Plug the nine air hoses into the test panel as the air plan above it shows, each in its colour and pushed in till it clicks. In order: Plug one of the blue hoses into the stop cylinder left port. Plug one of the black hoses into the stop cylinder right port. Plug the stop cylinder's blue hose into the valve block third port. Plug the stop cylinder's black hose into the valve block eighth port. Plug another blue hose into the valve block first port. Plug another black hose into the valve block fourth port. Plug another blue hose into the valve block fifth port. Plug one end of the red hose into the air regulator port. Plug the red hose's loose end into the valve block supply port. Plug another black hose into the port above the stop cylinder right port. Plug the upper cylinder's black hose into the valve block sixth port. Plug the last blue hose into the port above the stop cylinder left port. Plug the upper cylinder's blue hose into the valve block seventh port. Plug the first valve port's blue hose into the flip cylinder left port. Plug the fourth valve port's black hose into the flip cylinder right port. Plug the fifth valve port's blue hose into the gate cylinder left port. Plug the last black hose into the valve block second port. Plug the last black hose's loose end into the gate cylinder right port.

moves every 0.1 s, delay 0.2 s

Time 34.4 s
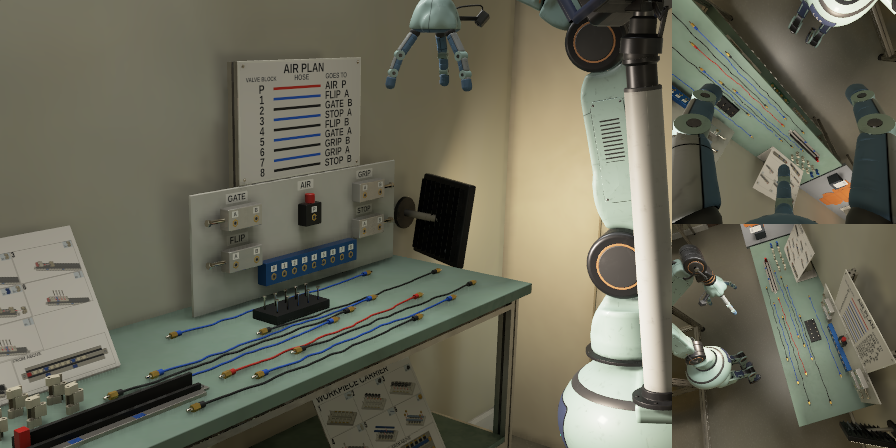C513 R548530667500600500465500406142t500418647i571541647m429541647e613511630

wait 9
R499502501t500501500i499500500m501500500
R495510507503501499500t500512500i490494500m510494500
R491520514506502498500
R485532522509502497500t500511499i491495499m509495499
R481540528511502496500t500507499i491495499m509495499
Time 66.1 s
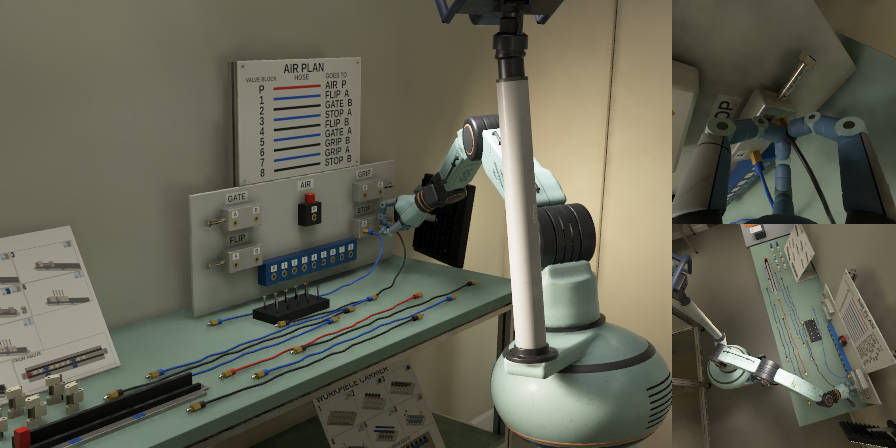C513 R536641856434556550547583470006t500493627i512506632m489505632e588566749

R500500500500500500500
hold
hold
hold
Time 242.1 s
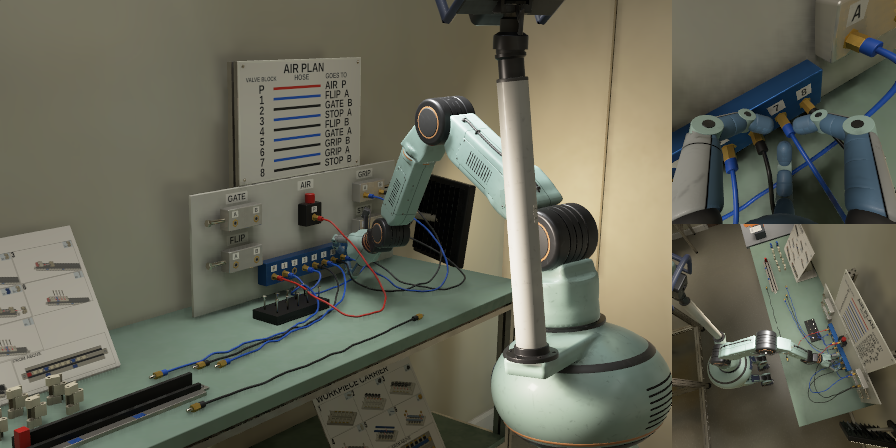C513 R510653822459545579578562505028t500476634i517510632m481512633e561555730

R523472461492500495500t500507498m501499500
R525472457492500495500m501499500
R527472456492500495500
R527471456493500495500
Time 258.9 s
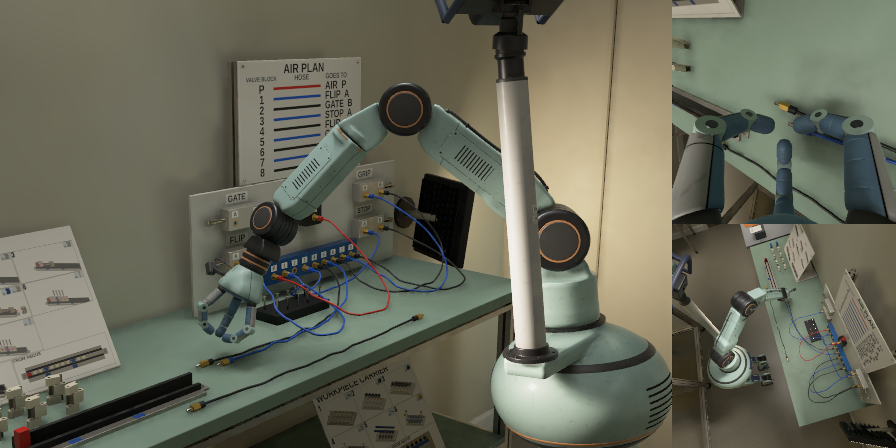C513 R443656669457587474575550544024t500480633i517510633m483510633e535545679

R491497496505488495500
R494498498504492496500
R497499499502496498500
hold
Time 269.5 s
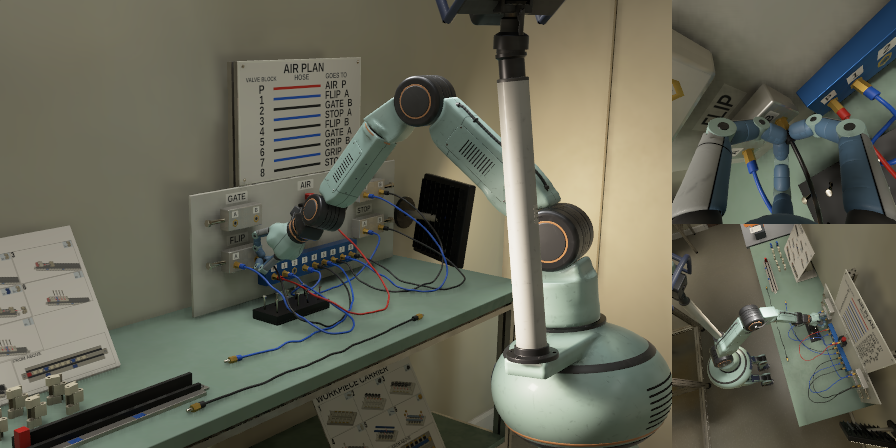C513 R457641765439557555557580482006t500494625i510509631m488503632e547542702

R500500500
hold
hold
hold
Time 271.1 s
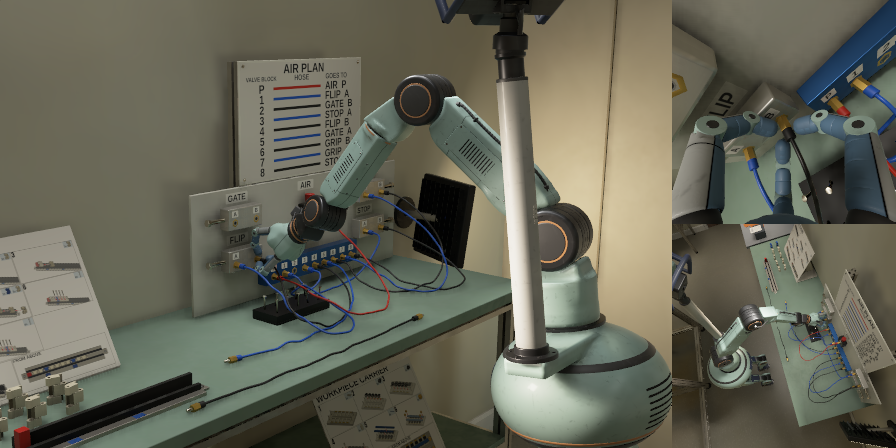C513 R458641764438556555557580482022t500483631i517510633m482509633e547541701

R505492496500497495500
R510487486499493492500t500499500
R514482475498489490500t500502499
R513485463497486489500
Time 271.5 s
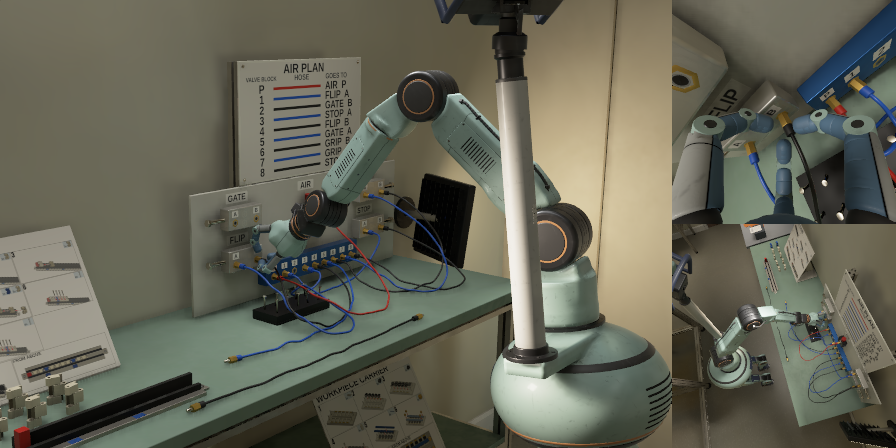C513 R459639762439559553561577484025t500478634i517510632m483510633e548539701

R509493453496484489500
R504500449496482489500
R501504448496481489500
R498507445495479490500
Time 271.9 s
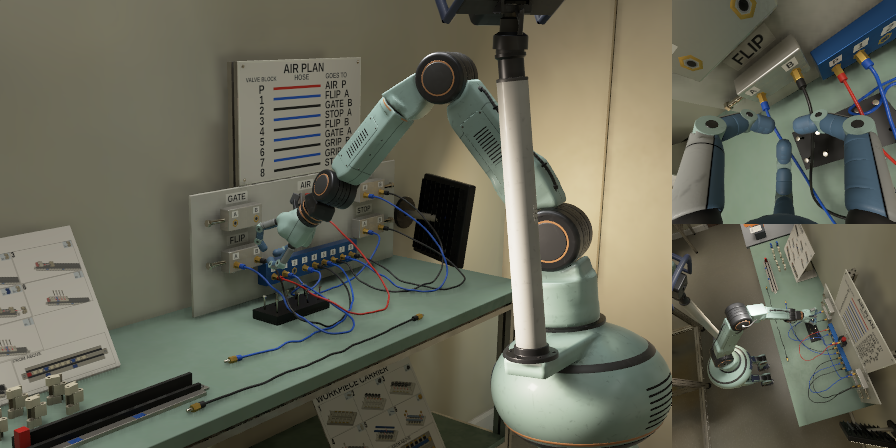C513 R464634744440571537575566496023t500480633i517510632m483510633e556530694

R495510440494477491500
R494513437493475492500
R493515436493474493500
R493517438493474494500
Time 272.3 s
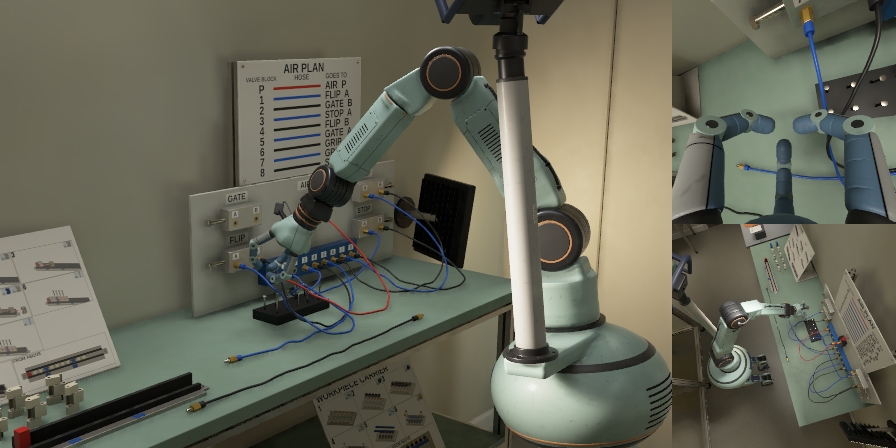C513 R463638719443581514582555517023t500480633i517510632m483510633e558527689

R494520440492474494500
R495524444491475495500
R495528448491476496500
R493526462493482498500
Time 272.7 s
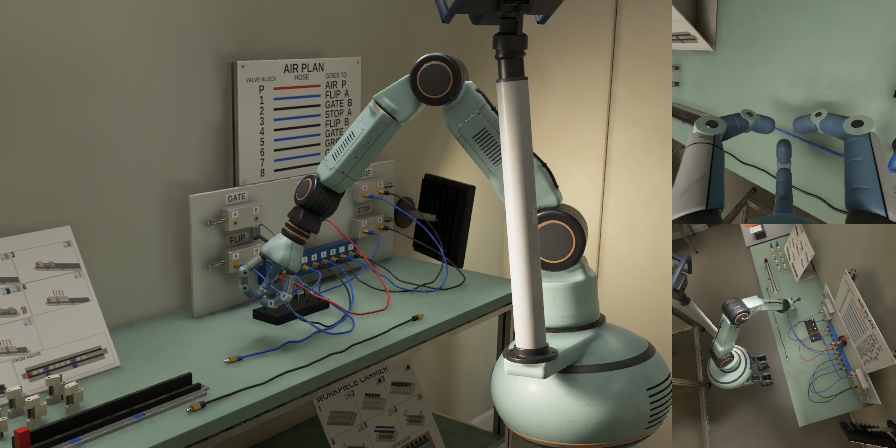C513 R461646692451586485575551542023t500480633i517510632m483510633e552530687

R493520479495490499500
R495513491497495500500
hold
hold
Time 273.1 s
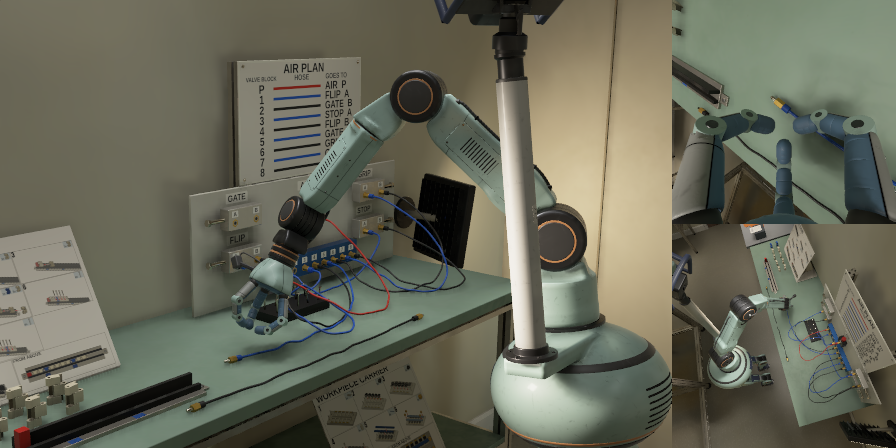C513 R458656678459585467566552553023t500480633i517510632m483510633e543539686

R500500500
hold
R497506498
R493514494
R490522491
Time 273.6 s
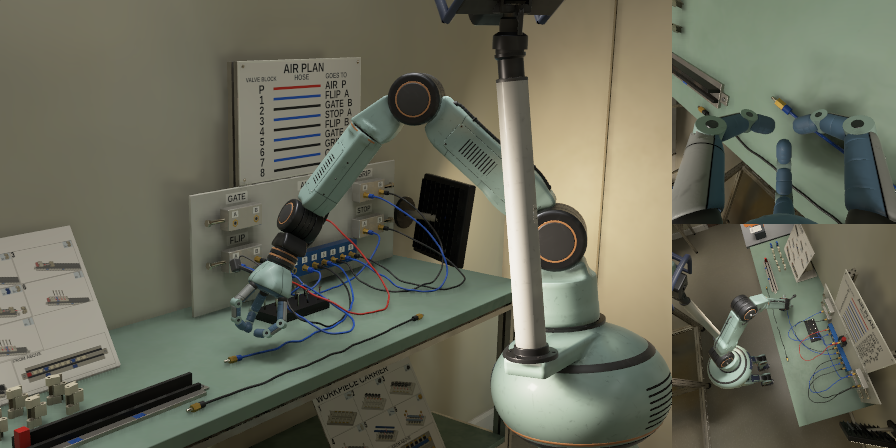C513 R458657678459585467566553554023t500480633i517510632m483510633e541540686

R488526490500499500500
R490523492
R494516495500500500500t500501500i499500500m501499500
R498509498t500505500i496498500m504497500
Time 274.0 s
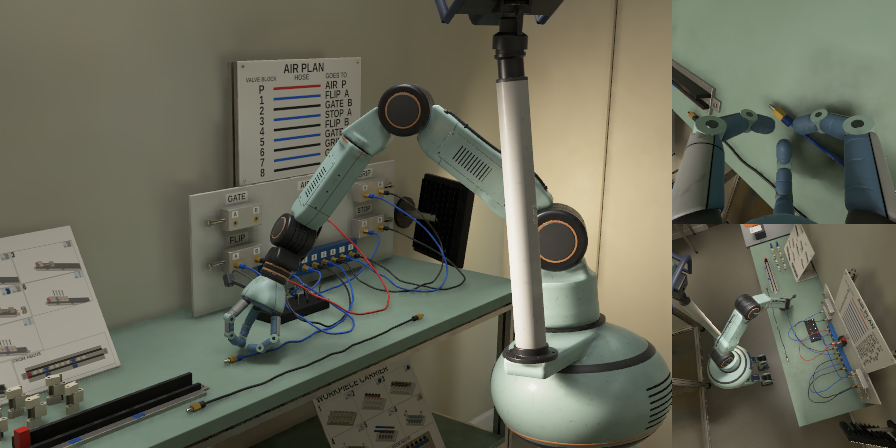C513 R454665674459585466565553554023t500480633i517510632m483510633e535546686

R500504500m504498500
R500504500t500505499i496499500m504499500
R500505500t500500499i496499500m505498500
Ri496498500m500501500
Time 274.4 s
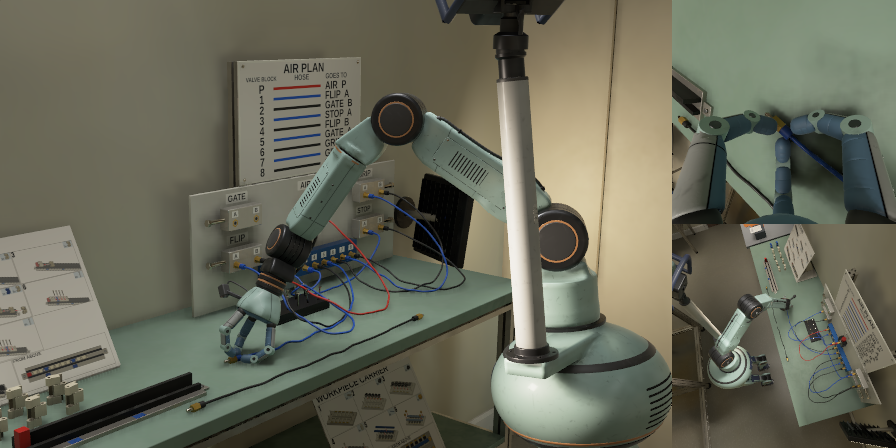C513 R453669673459585466565553554017t500483633i515507632m486507633e533550685

R500506500t500499500i496499501m500501500
R500502500i499501500m502501500
R501497500t500504499i497500498m506499498
R502490501m506499497
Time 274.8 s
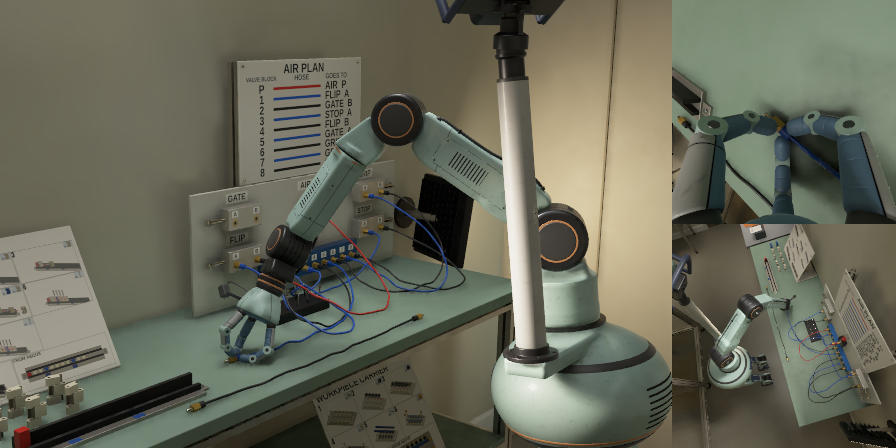C513 R453669673459585466565553554013t500483632i512505632m487505632e533550686

R504482503t500504498i495498496m507498496
R505480504i494498496m507497496
R504482503t500502499i493498496
R502488502t500502499i492498495m508497495
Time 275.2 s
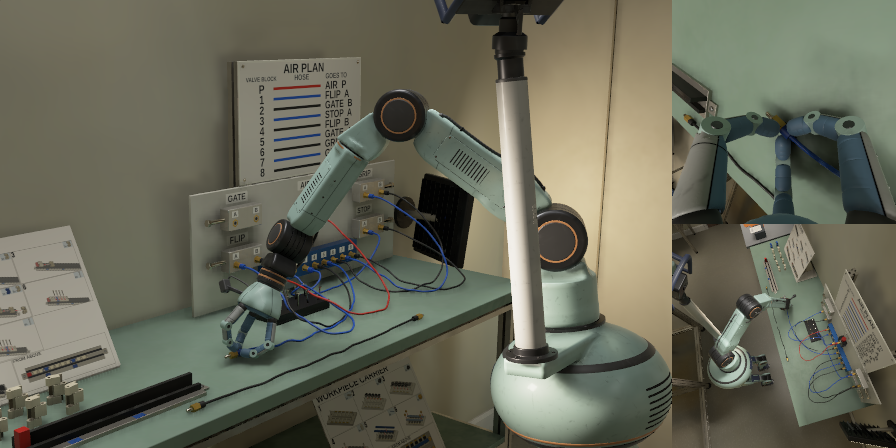C513 R453665674459585466565553554011t500486631i512505632m488505632e535547685

R501495501t500502499i491497494m509497494
Rt500502499i490497494m510497494
Rt500502499i489497493m511496493
Rt500502499m511496492
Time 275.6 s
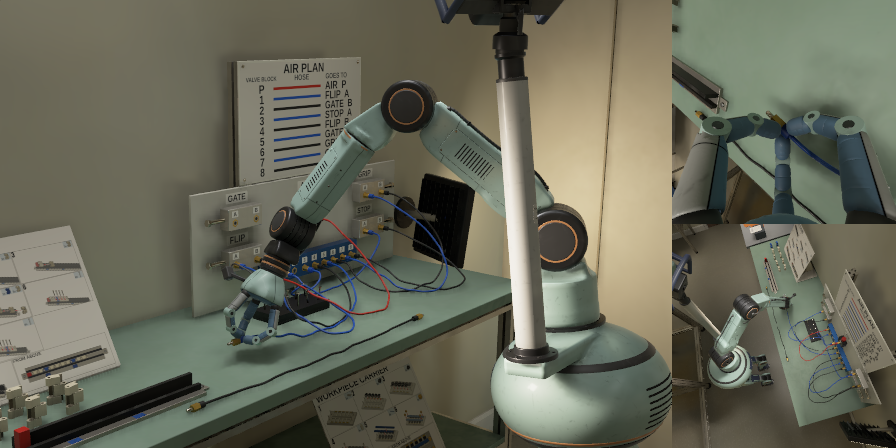C513 R455660675459585466565553554009t500488630i512505632m489505632e538543685

R501492501501503501500t500503498i489496492m511496492
R502479503502506502500t500504498i488496491m512495491
R507471513503512503500i487495491
R514470528504518503500m513495491
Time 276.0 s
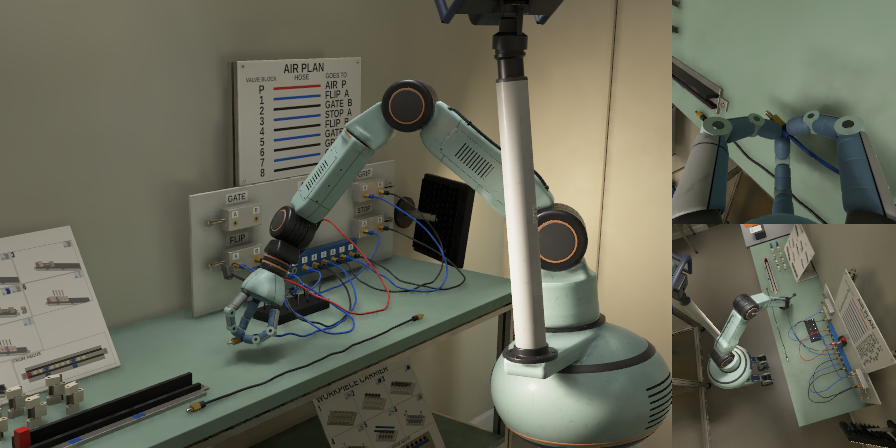C513 R455659675458585467566553553009t500488629i512504632m489504632e539542685

R519472539504522503500
R521476544504523503500
R522479546505523502500
R522480546505523503500
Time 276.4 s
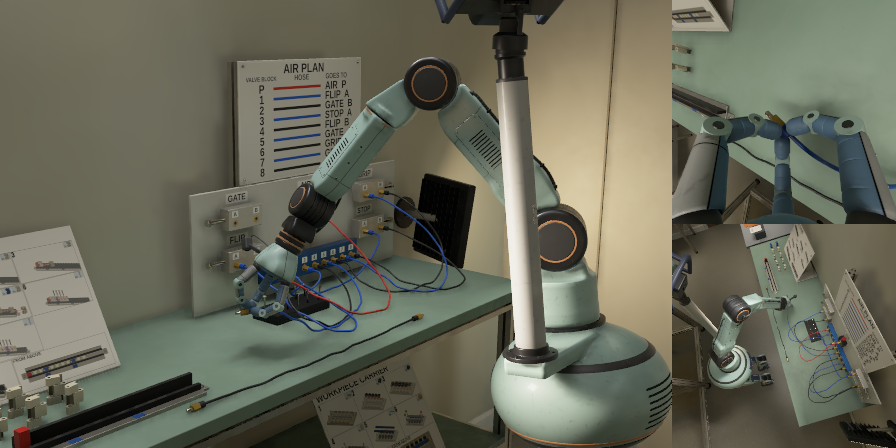C513 R460646686448584483575554539008t500489629i512504632m489504632e550531684

R522481546505523504500
R522481547505523504500
R519479547505524505500
R514477548505525507500
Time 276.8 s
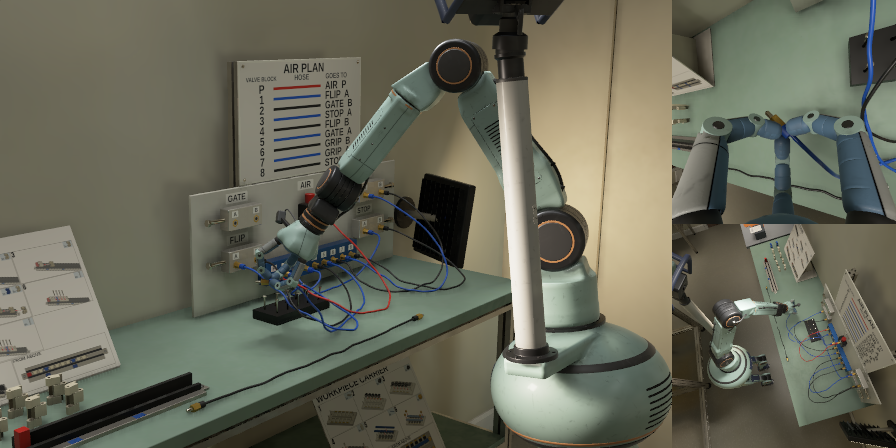C513 R469637707442581507581557515008t500489629i512504632m489504632e562523685

R502474547506524509500
R486470543507523512500
R470468537507521514500
R458469531506519515500
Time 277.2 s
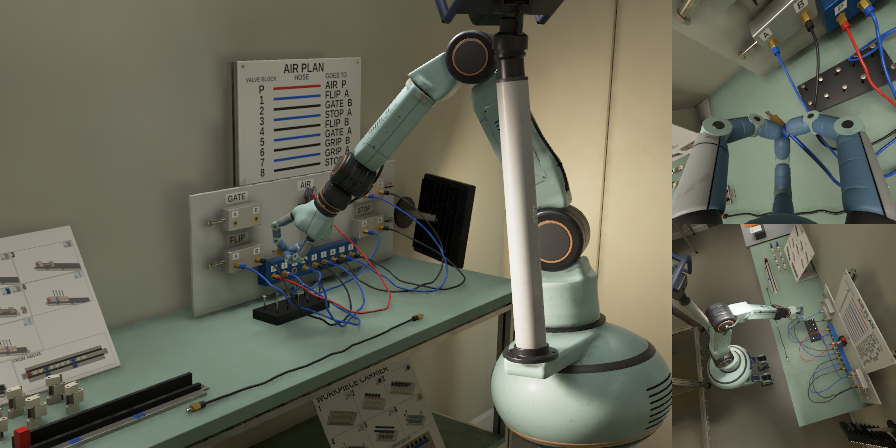C513 R474626728441574533576565491008t500489629i512504632m489504632e569520685

R459485525505515512500
R467507519503511507500
R475516515502508504500
R483512511501505502500
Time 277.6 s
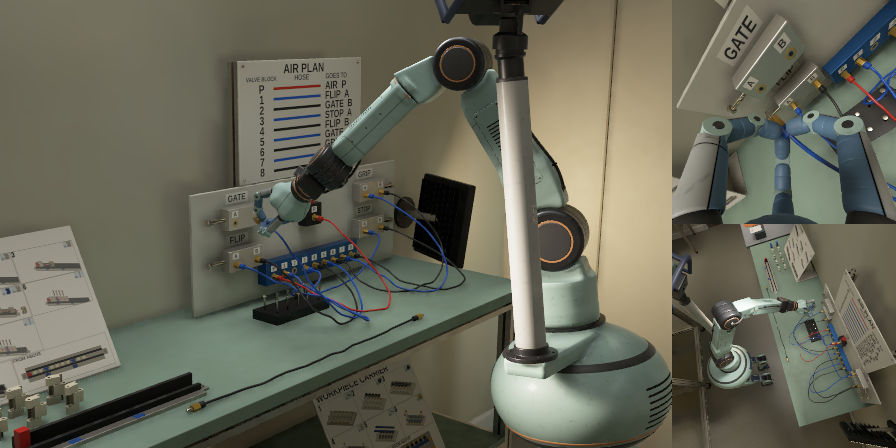C513 R460614742440559555558579478008t500489629i512504632m489504632e561524686

R491505506
R497501502501500501500
hold
hold
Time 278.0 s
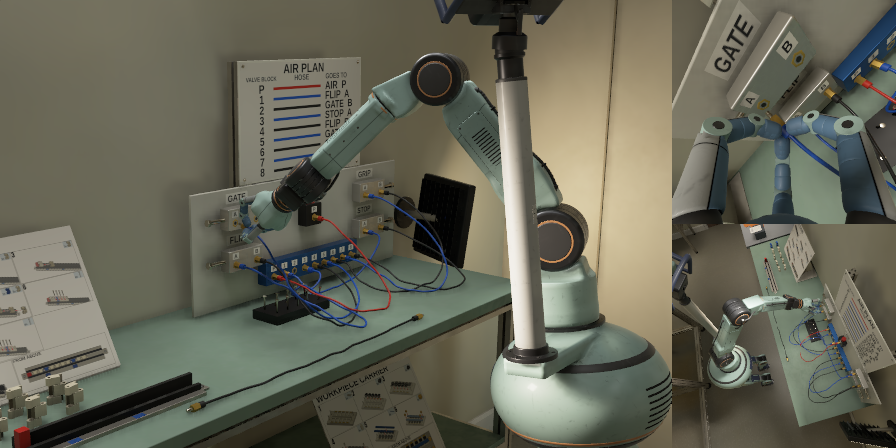C513 R452619747443556560553581475008t500489629i512504632m489504632e553531688

hold
hold
R498501502500501500500
R496501504
R494501505
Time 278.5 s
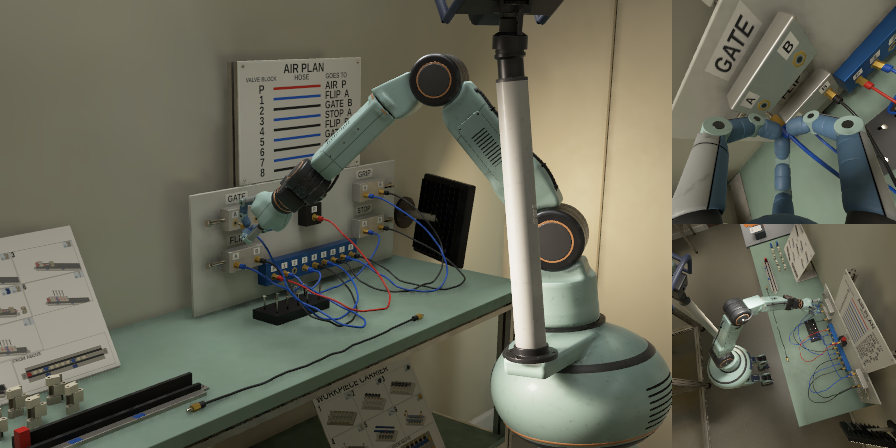C513 R452619747443555561552582475008t500489629i512504632m489504632e552531688

R494500506
R495499504
R497496502
R497494501500500501500
